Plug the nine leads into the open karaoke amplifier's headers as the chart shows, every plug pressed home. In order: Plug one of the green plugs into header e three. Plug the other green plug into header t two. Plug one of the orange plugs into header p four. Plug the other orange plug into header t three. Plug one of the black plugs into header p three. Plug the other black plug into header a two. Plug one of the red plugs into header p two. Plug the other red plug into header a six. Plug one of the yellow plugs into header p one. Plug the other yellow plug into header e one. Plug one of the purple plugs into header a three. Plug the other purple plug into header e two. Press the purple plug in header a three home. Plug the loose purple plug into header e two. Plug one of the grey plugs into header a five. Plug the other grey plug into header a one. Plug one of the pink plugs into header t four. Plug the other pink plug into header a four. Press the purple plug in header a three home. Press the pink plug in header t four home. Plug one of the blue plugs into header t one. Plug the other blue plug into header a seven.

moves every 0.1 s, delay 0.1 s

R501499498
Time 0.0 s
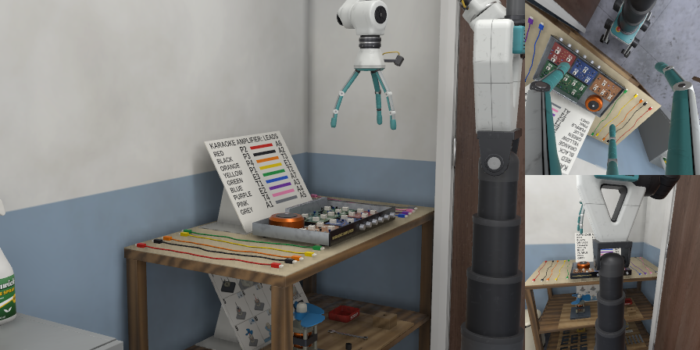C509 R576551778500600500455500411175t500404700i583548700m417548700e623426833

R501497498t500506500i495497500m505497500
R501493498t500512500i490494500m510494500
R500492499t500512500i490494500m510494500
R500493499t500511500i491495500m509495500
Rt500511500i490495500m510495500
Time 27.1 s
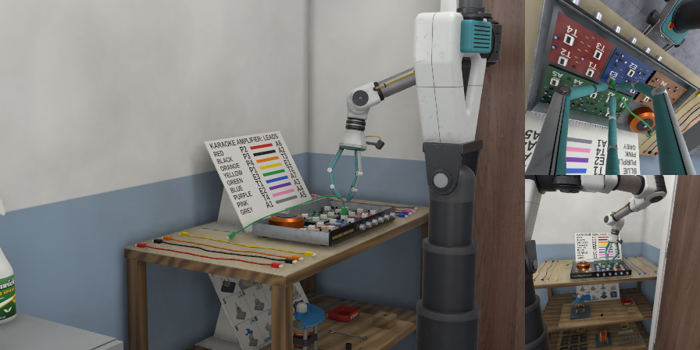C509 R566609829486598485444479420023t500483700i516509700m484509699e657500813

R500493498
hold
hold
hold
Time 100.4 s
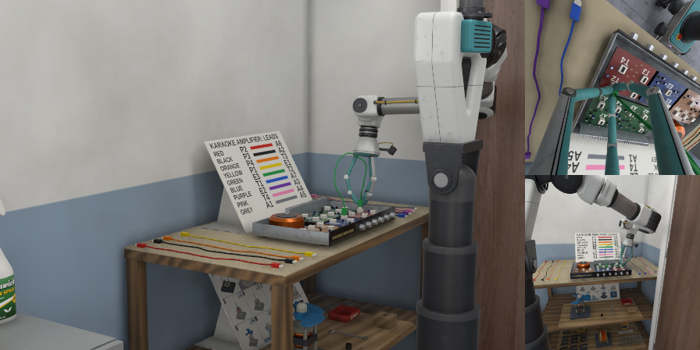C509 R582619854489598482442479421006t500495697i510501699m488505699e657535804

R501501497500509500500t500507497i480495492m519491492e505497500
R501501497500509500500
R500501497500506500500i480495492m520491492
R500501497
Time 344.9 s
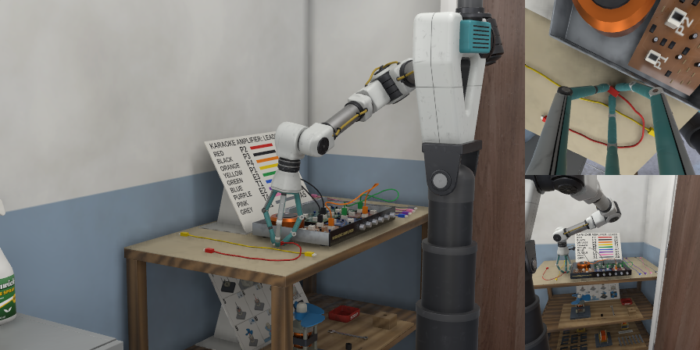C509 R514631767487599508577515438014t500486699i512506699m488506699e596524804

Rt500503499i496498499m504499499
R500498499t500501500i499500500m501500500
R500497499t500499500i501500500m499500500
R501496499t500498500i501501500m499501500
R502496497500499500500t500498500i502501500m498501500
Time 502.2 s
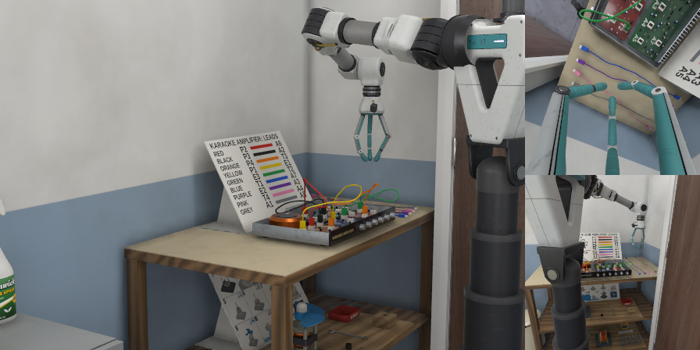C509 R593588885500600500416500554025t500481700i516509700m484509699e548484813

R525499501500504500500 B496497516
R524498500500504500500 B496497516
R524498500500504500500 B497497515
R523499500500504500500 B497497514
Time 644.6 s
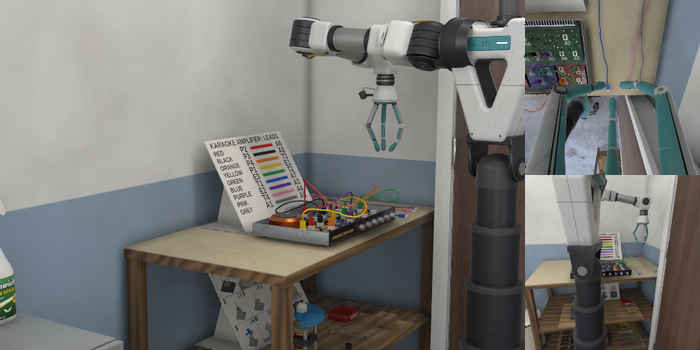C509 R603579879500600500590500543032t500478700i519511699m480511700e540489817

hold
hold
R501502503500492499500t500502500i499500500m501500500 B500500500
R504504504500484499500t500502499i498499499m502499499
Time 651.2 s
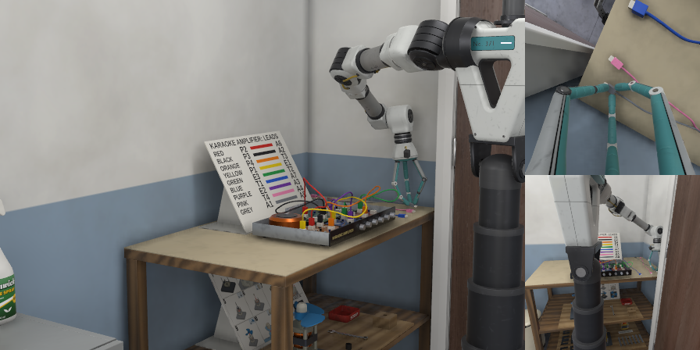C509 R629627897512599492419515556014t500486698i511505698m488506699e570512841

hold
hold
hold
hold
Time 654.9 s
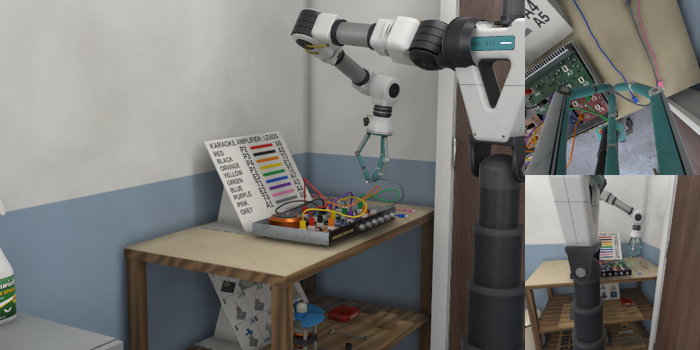C509 R590603871487599508598514489013t500486698i511504698m489505698e540485816

R437507494501529516500
R434510487501524515500
R434513482501519514500
R442518481501512509500
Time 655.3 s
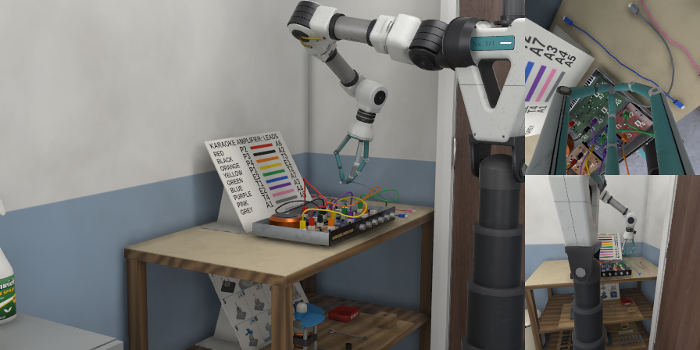C509 R569605872474595517585530457013t500486698i511504698m489505698e538479811

R454522483
R472523489500502502500
R486521494
R496515497
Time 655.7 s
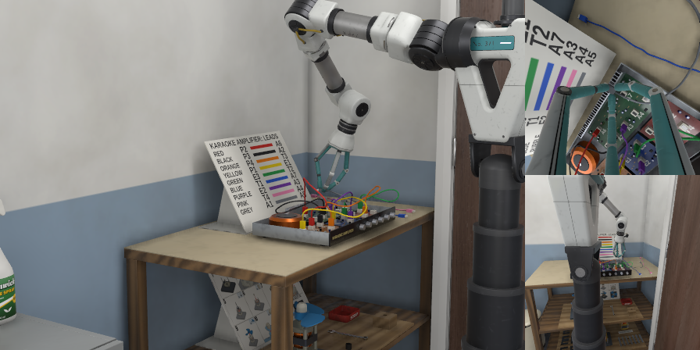C509 R552611867469593521578537449013t500486698i511504698m489505698e536476808

hold
hold
hold
hold
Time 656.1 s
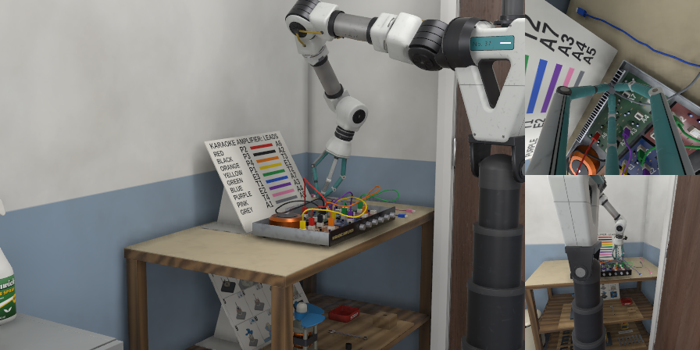C509 R551615867469593520577537449013t500486698i511504698m489505698e537477809

hold
hold
hold
hold
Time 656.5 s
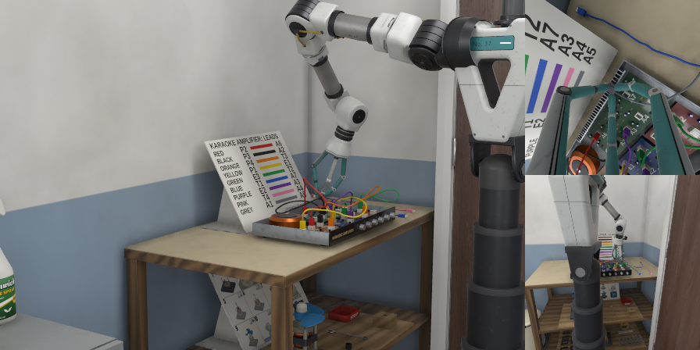C509 R551615867469593520577537449013t500486698i511504698m489505698e537477809

R503499500
hold
Rm511497496
hold
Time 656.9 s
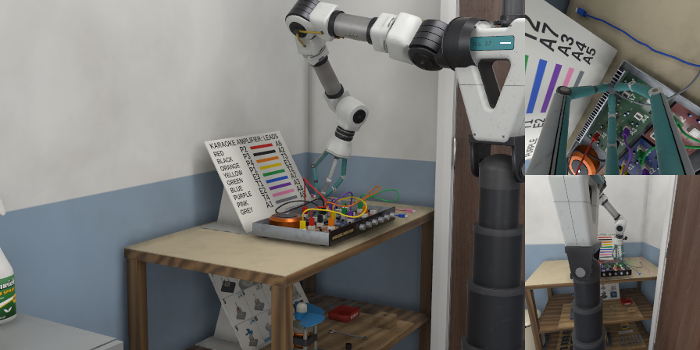C509 R551615867469593520577537449013t500486698i511504698m489505698e537478810

hold
hold
hold
hold
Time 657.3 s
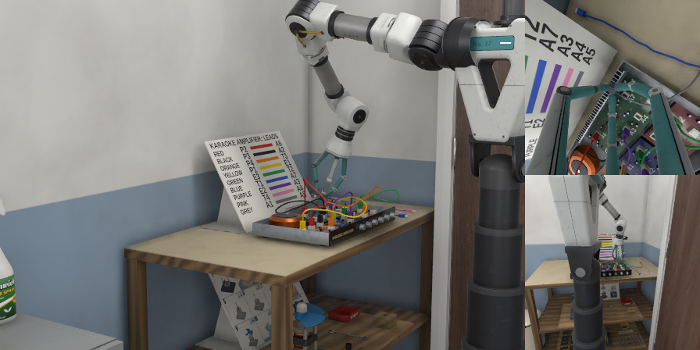C509 R551615867469593521577537449013t500486698i511505698m489505698e537478810

hold
hold
hold
hold
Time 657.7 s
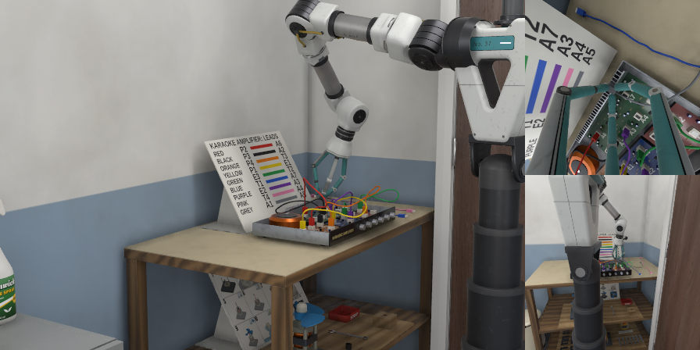C509 R551615867469593521577537449013t500486698i511505698m489505698e537478810

hold
hold
Ri490497496m510496497
hold
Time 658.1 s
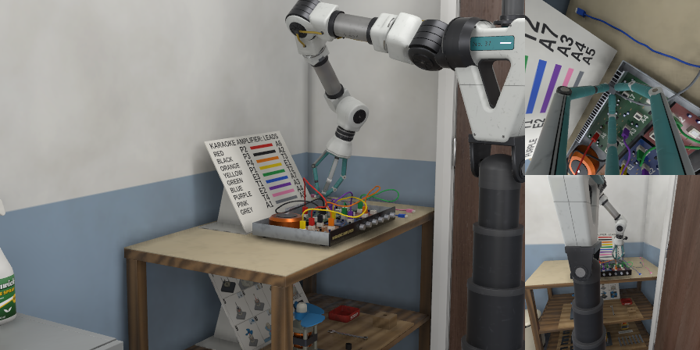C509 R551615867469593521577537449013t500486698i511505698m489505698e537478810

hold
hold
Rt500501499i494499498m507498498
hold
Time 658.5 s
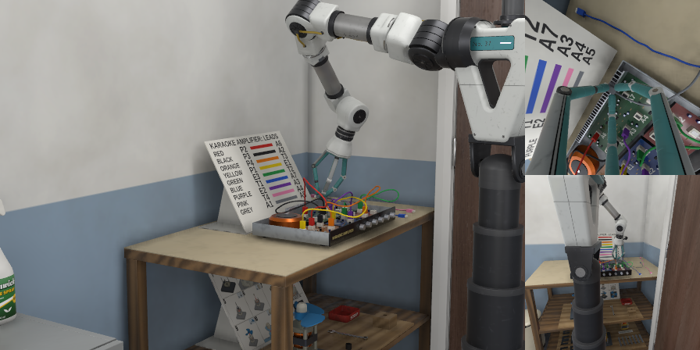C509 R551615867469593521577537449013t500486698i511505698m489506698e537478810

hold
hold
hold
hold
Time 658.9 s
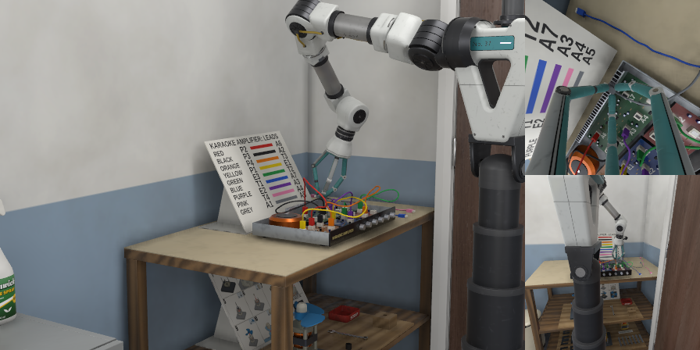C509 R551615867469593521577537449014t500486698i511505698m488506699e537478810

R503501498501501501500
R504503497502501502500t500500501i495499498m505499498
R505506496504501507500t500499501i496500499m504500499
R505508496507500512500i497500499m503499499
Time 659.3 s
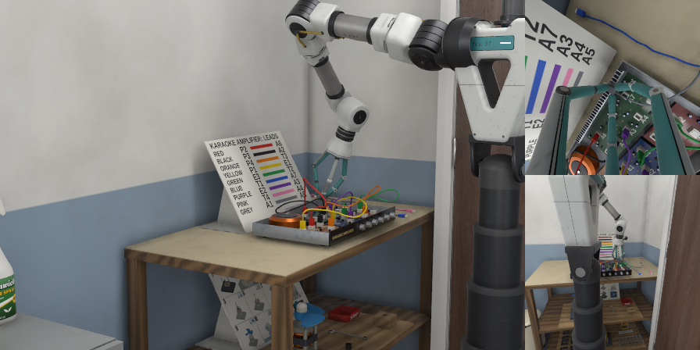C509 R551616867468592522577538449014t500486698i511505698m488506699e537478810

R506508496510500517500i497500500
R506508496512500519500
R505507497511500518500
R504507498510500515500
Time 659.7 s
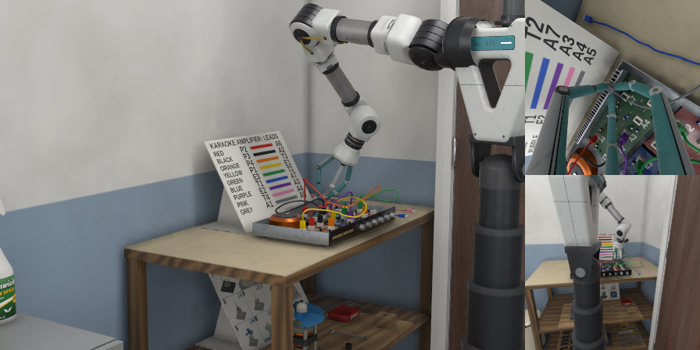C509 R552617866455584530570554453016t500483699i512505699m489505698e540483816

R503506498509500513500
R503506498508500513500i498501499m502501500
R504507497509500515500
R504507497511500518500t500502500i498500500m501501500
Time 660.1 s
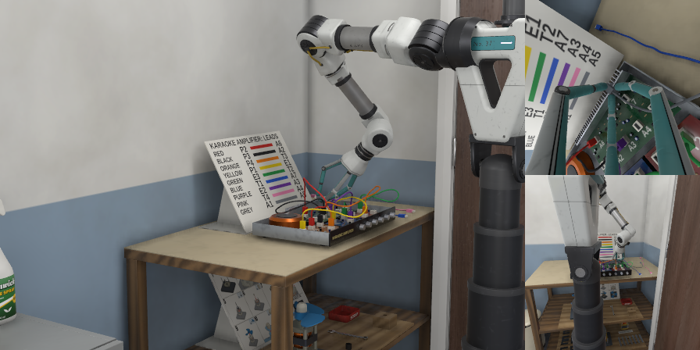C509 R552618866443572539560569460017t500482699i512505699m488505698e546491824

R505507497512500519500t500501500i500499501m500499500
R505507497511500517500t500501500m499499500
R504505498508500512500i501500500
R503502498505500507500
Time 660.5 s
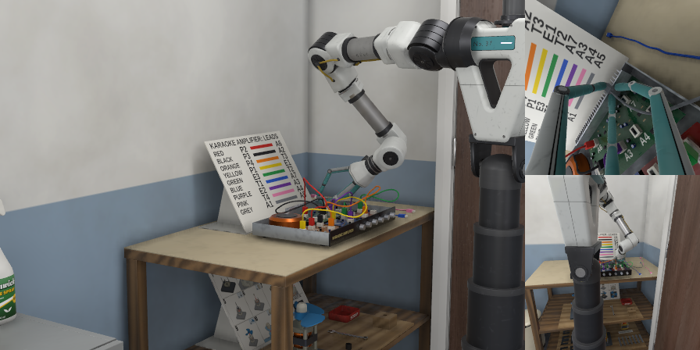C509 R552620866430555546545584469018t500479700i512505699m489505698e555503833

Rt500503499
R501500498501500502500
Rt500504499
Rt500504499
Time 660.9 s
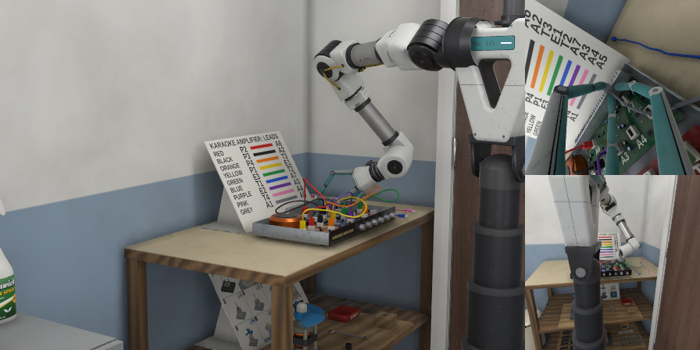C509 R553620866427548549540588473019t500479700i512505699m488505698e559508835

Rt500505499
hold
Rt500506498
hold
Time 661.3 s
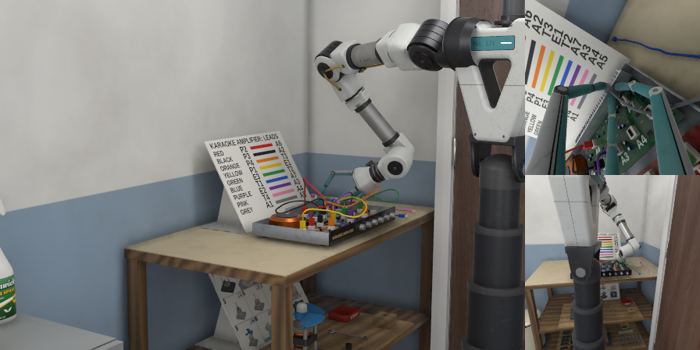C509 R553620866427548549539588473018t500479700i512505699m488505698e559508835

Rt500502499i496500501m503500501
R500499499t500501500
R500498500t500500501i496499501m503499501
R500496500t500501500i495497500m504498500
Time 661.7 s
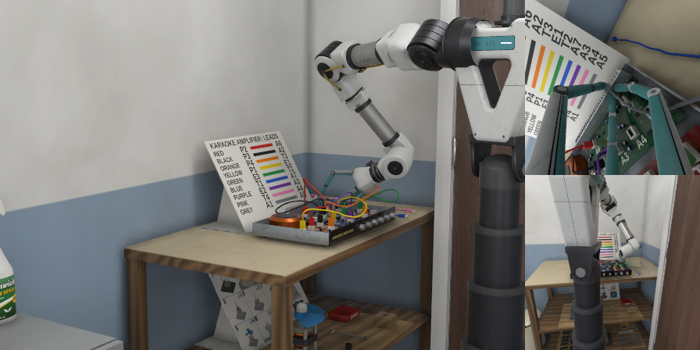C509 R553620866427548549539588473016t500479700i509505700m491505699e559508835

R500494499t500501500i495497500m505498500
R500492499i495497500m505498500
R500489499t500502499i499498499m501499499
R500486499t500507498i493495497m506496497
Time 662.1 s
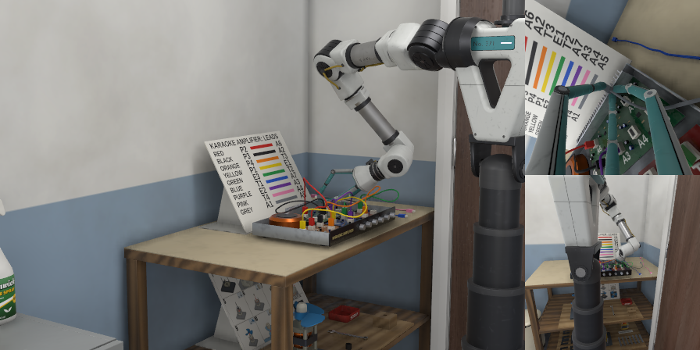C509 R553618866427548549540588473010t500479700i505504701m494503700e559507835

R500484499t500511497i488492494m511493495
R502483498t500511497i486492494m513493495
R502484498
hold
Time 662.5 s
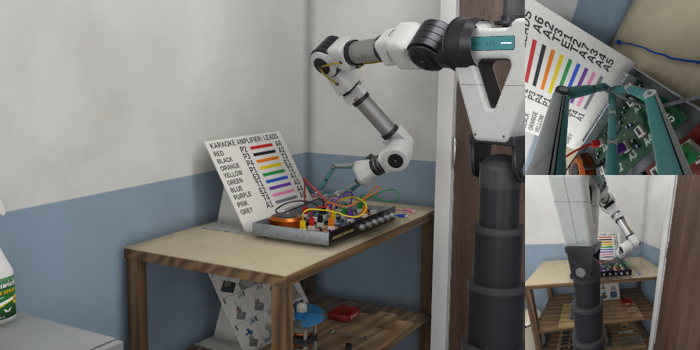C509 R553614866427548549540588473005t500483699i504502699m495502699e556504833

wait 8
R500499499
hold
hold
R500492499502498496500t500515495i480488490m519490491
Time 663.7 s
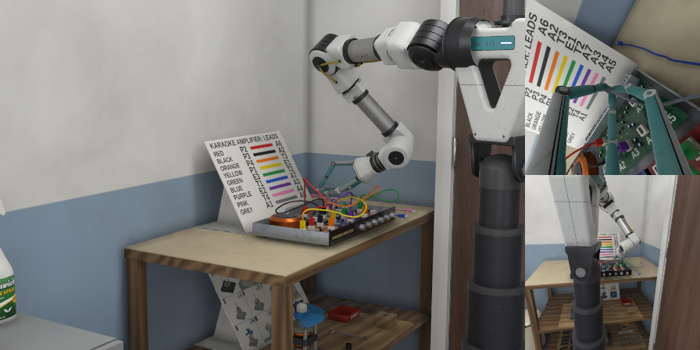C509 R553612866427548549539588473005t500483699i504502699m495502699e555503832

R501486499503497491500t500523491i470483483m529484484
R501482500506494483500t500523491
R502483499507491477500m529484483
R502484500509488472500i470482483
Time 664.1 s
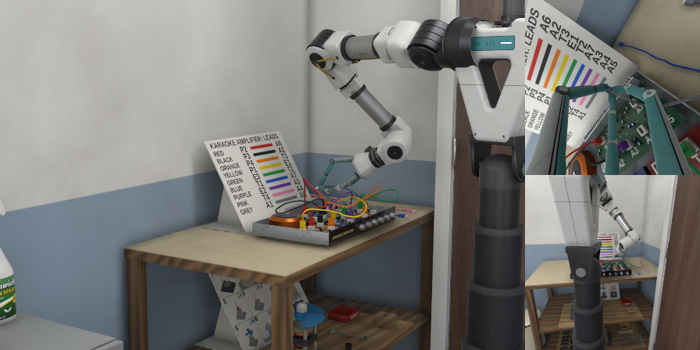C509 R553609866430552548547585477003t500485698i503502699m496502699e552498830

R503485500509486469500
R504486500509483468500t500522492
R505488499509481468500
R507490499509480470500
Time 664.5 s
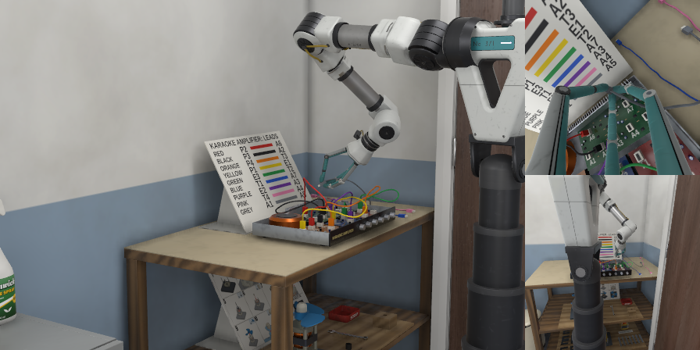C509 R555606866443569544574566493003t500485698i503502699m496502699e541487818

R508492498508478471500
R509495497508477472500
R510496496507475472500
R511498496507474474500
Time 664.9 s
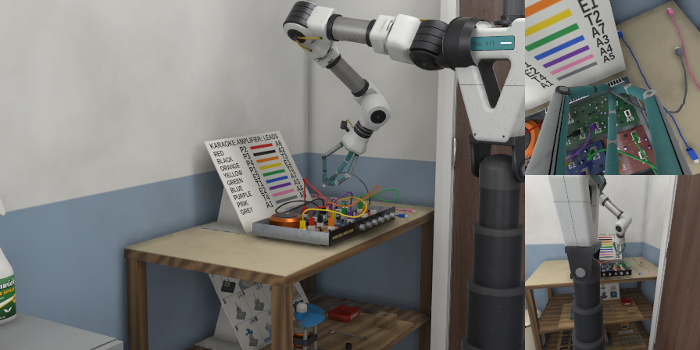C509 R558605865458582539591538518003t500485698i503502699m496502699e534480806

R511499495506473475500
R513501495505472476500
R513503495504471476500
R515507496504470477500
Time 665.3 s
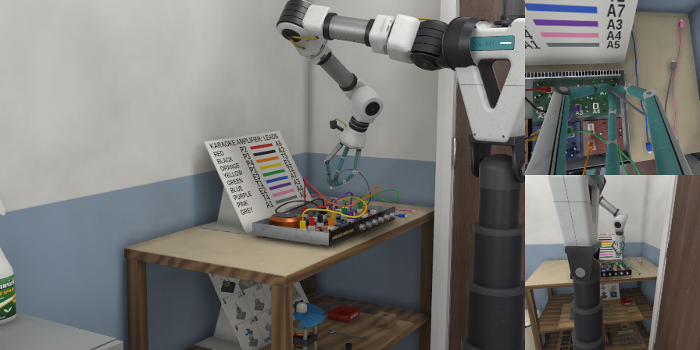C509 R562605863472590534588510547003t500485698i503502699m496502699e529480798

R516511497504470479500
R516518498503473483500
R515524500502478487500
R511526500501486492500
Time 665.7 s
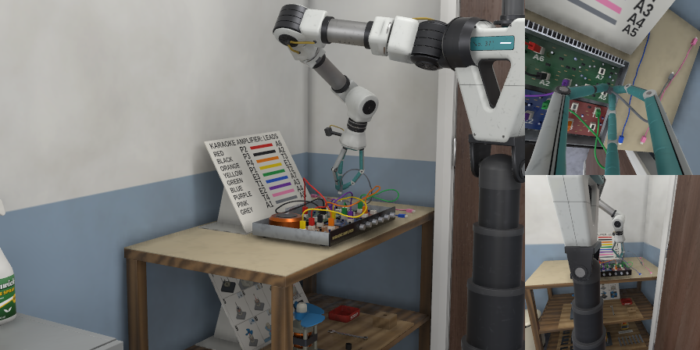C509 R567609862483594531567488573003t500485698i503502699m496502699e527484794

R507523500
R503515499
hold
hold
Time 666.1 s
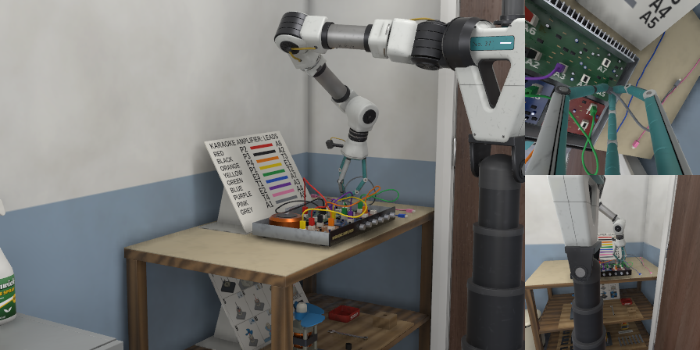C509 R570617862486595530556483581003t500485698i503502699m496502699e528489798

hold
hold
hold
hold
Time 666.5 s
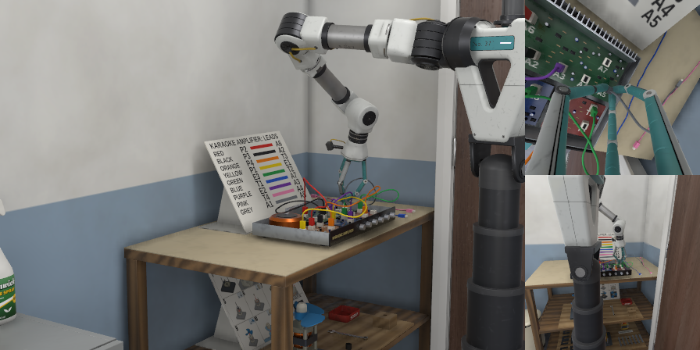C509 R570617862486595530556483581003t500485698i503502699m496502699e528489798

hold
hold
hold
hold
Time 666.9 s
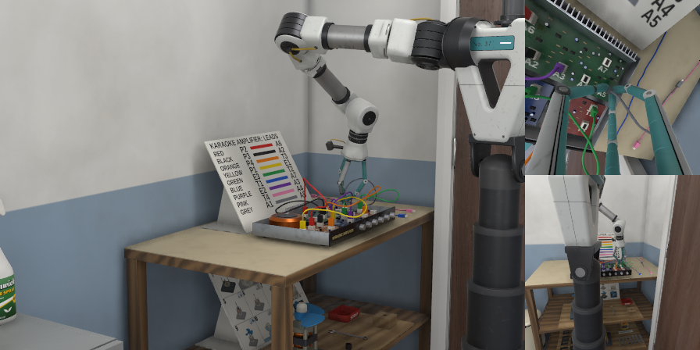C509 R570617862486595530556483581003t500485698i503502699m496502699e528489798

hold
hold
hold
hold
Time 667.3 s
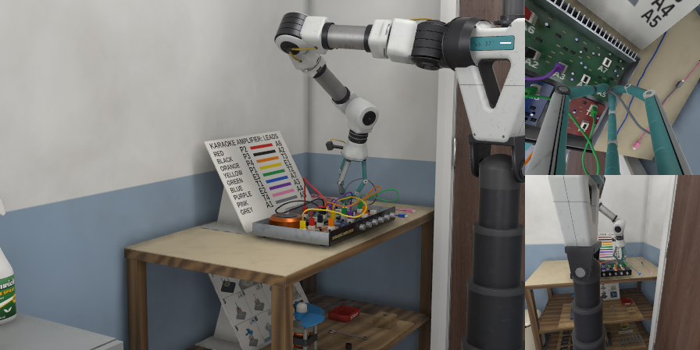C509 R570617862486595530556483581003t500485698i503502699m496502699e528489798

R502500498503499501500
R503500497506498502500t500524491i468481481m531482482
R504500496509498502500i467481480m532482481
R505500497510498502500
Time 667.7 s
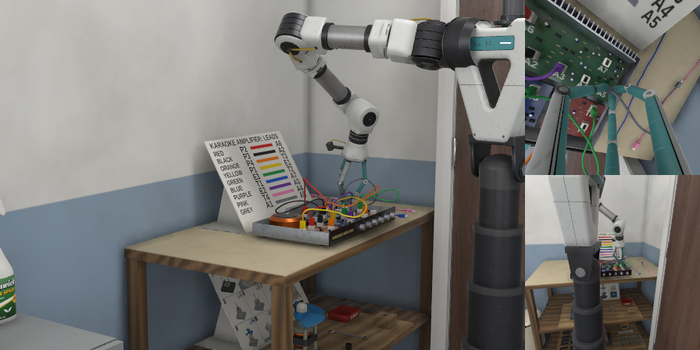C509 R570618862485594532556481581003t500485698i503502699m496502699e528489798

Rt500525490
R503499499504499501500
hold
hold
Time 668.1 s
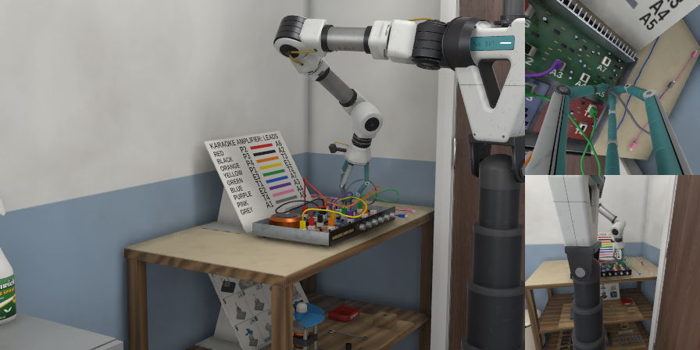C509 R571618862483590539555475580003t500485698i503502699m496502699e527491797

hold
R501499499
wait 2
R501500499t500528488i463478476m537479477
R501501499t500529488i462477475
R501502499m538479476
R501503500
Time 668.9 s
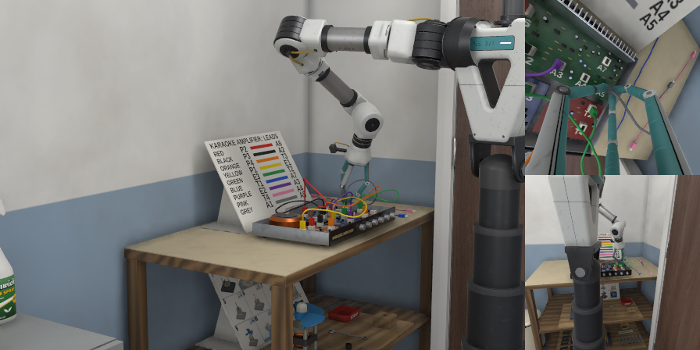C509 R571618862483590540555475580003t500485697i503502699m496502698e527491797

R501504500
R501505500
R501506500
R501508501
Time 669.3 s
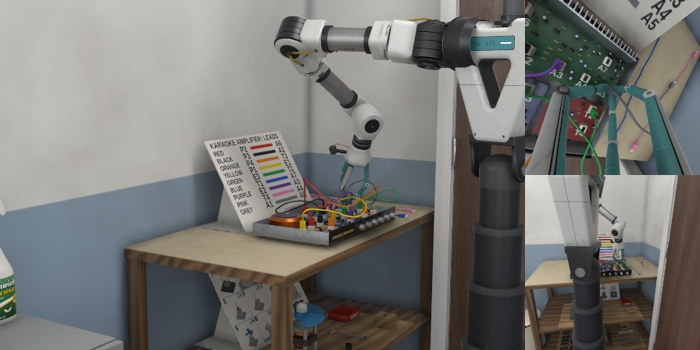C509 R570619862483590540555475580002t500486697i503503699m496502698e528492797

R501509501
R501509501
R501509501
R501507501
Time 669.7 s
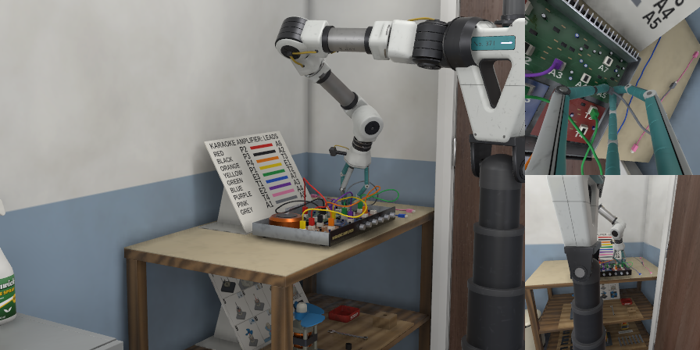C509 R570620862483590540554475580002t500486697i503503699m497503698e528493799

hold
hold
hold
R501502500t500520493i469481482m529482483
R501499499500500500500t500513496i479487489m520488490
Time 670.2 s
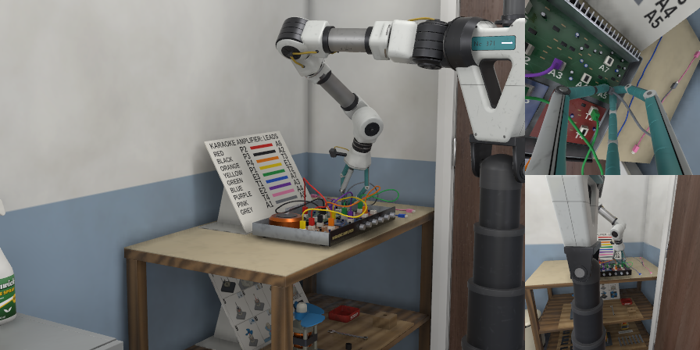C509 R570621862483590540555475580002t500487697i503503699m497503698e528493799

Rt500505499i493495497m507496497
R500499498t500500499i501500500m501500500
R500496498t500499500i501500500m499500500
R500493498t500501500i499499500m501499500
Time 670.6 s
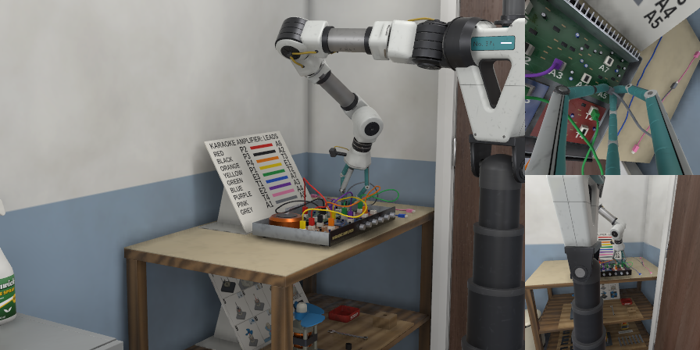C509 R570621861483590540555475580007t500485697i505505700m495505699e528493799

R501488498t500501500i499499499m500499499
R501483498t500498500i501500499m499500499
R501478498t500490501i510504499m490505499
R501476498t500487501i515506499m486507499
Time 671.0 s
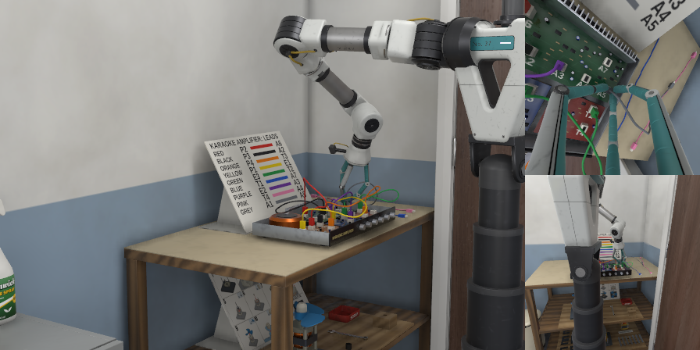C509 R570617861483590540555475580010t500483697i506505700m493506699e527491796

R501481499t500492502i511505500m489505501
Rt500499501m496502501
Rt500503501m500499501
Rt500504500
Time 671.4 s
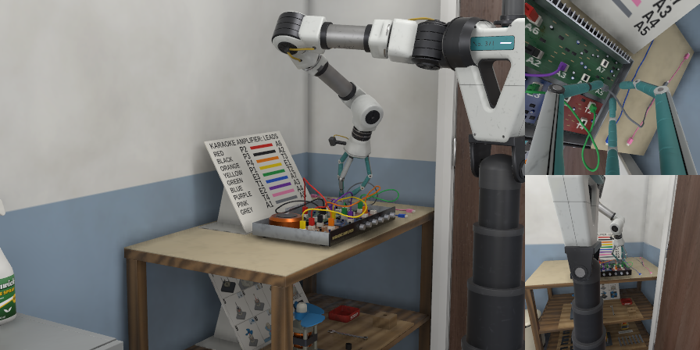C509 R570612861483590540555475580034t500474699i519511699m481511699e526489793

Rt500504500
Rt500503500
R502499499
R502497499t500501500i498499500m503499500
R501488499500500501500t500504500i496498500m504498500
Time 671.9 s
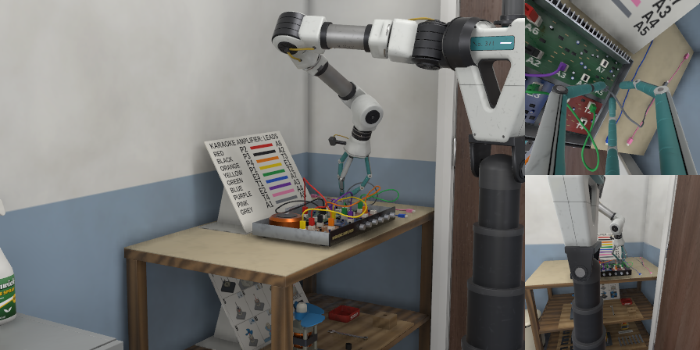C509 R570612861483590540554475580031t500478699i519511699m482510700e526489793

R500475501500501501500i496498500
R498460504500505503500t500501500i499499500
R496450510499510506500t500504499i493496498m508496498
R494454522497519511500t500501500i499500500m501500500
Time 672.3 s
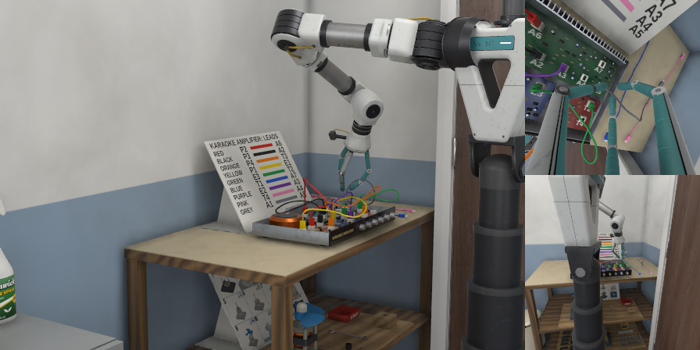C509 R570606861482590540556476579023t500482699i515509699m485509700e525486790

R494464534495528515500t500503500i497498499m503498499
R495479544494534518500t500499501i503502501m496502501
R496489549493537519500i502501501
R499497551492538519500
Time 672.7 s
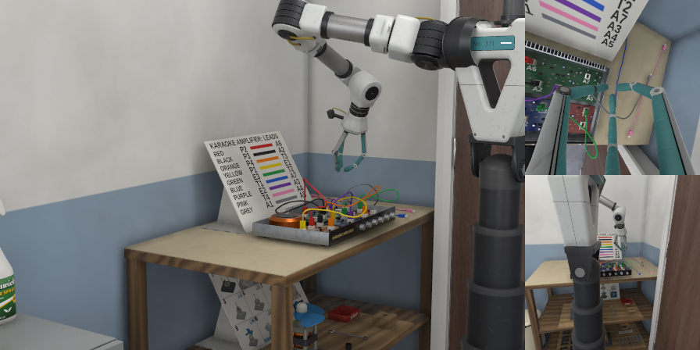C509 R567593870480589541577488562017t500484699i512507698m488507699e527479790

R502502551492538519500
R505507552492538519500
R508511553492537519500
R511515555492537519500
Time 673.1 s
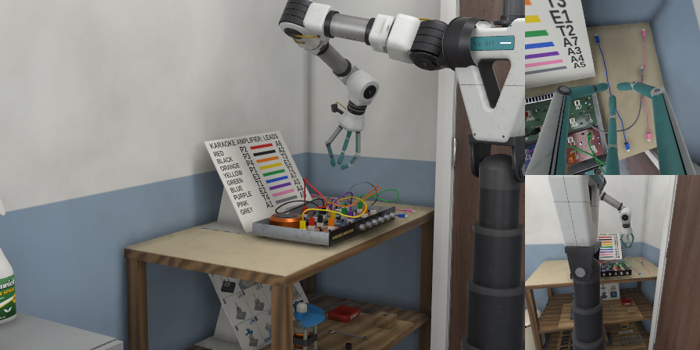C509 R567593887479589542596511525021t500483700i514508700m486508699e532478802

R514518555492537519500
R516522555492537519500
R518526554492536519500
R520534551493533517500
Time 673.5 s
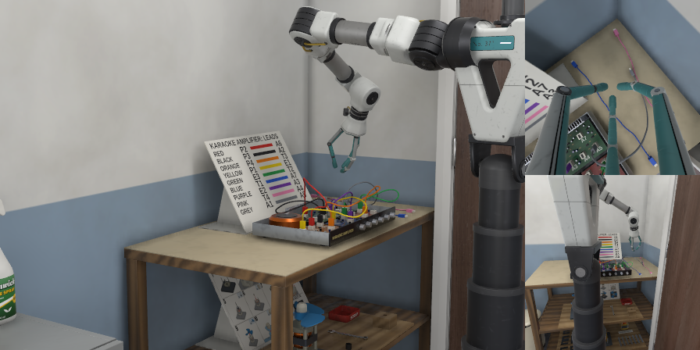C509 R571599906478588542593532483021t500483700i514508700m486508700e540485816

R521542547494529515500
R519546535496522512500
R515545524497515508500
R509537512
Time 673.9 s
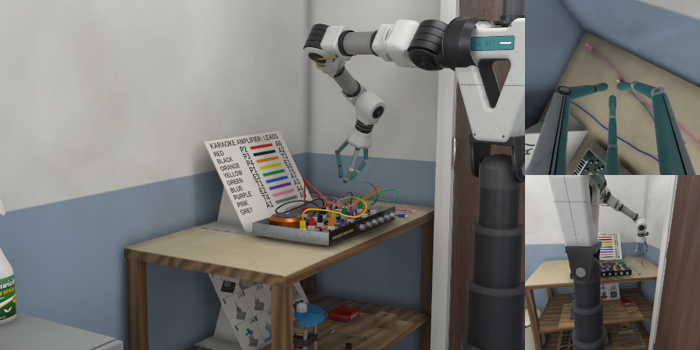C509 R577612922477587543575544451021t500483700i514508700m486508700e552496830

R504528504
R501516499501501501500
R501507498
hold
